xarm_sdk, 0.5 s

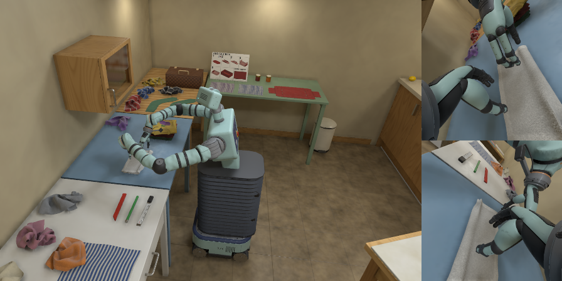R 569 53 88, 2 4 -100, 40 91 5, 54, tips 13 6 104, 18 73 105, 3 73 105. L 644 129 88, 1 -3 -100, -35 94 -3, 54, tips 13 -6 105, 18 -73 105, 4 -73 105. Base. Camera 13 1661 1227, 6 -84 -54, -99 -10 5
right.set_servo_cartesian([569.4, 53.1, 87.8, 177.4, 0.1, 156.3])
right.set_gripper_position(572)
right.move_thumb(12.7, 5.7, 104.2)
right.move_index(17.6, 72.5, 105.5)
right.move_middle(3.2, 72.6, 105.2)
left.set_servo_cartesian([643.9, 128.7, 88.5, -178.1, 0.0, -159.7])
left.set_gripper_position(573)
left.move_thumb(12.5, -6.0, 104.7)
left.move_index(17.6, -73.0, 105.0)
left.move_middle(3.6, -72.9, 105.2)
base.move(0.0, 0.0, 0.0)

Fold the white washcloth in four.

right.set_servo_cartesian([570.9, 78.4, 59.0, 177.7, -0.1, 171.6])
right.set_gripper_position(577)
right.move_thumb(12.8, 5.7, 104.2)
right.move_index(17.6, 72.7, 105.5)
right.move_middle(3.1, 72.4, 105.2)
left.set_servo_cartesian([653.9, 101.9, 60.5, -179.1, -0.3, -176.7])
left.set_gripper_position(575)
left.move_thumb(12.6, -5.7, 104.6)
left.move_index(17.5, -72.6, 105.0)
left.move_middle(3.6, -73.1, 105.3)
base.move(-0.2, 0.0, 0.0)
